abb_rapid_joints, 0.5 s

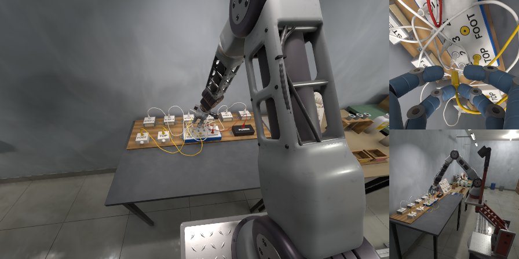R joints -5 40 110 -116 -11 -32, 839 103 164, 39 22 -90, -86 44 -27, 22, tips 18 -19 131, 18 19 130, -18 12 147, -18 -5 144. Torso joints 517. Base. Head -6 45. Camera 231 182 692, 71 -7 -70, -10 -100 0
MoveAbsJ [-5.4,40.1,110.4,-116.2,-11.5,-31.6], vmax, fine, tool0;
g_MoveTo 22.4;
Set_thumb [18.4,-19.2,130.7];
Set_index [18.4,19.2,130.4];
Set_middle [-18.4,12.0,146.5];
Set_ring [-18.4,-5.1,143.7];
Set_torso [517.3];
Set_base [0.0,0.0,0.0];
Set_head [-5.7,44.7];

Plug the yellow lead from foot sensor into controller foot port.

MoveAbsJ [3.2,46.7,98.3,-139.2,-36.3,-13.6], vmax, fine, tool0;
Set_thumb [18.4,-19.3,130.8];
Set_index [18.4,19.6,130.5];
Set_middle [-20.4,4.1,143.7];
Set_ring [-19.4,0.6,141.3];
Set_head [-5.8,44.7];
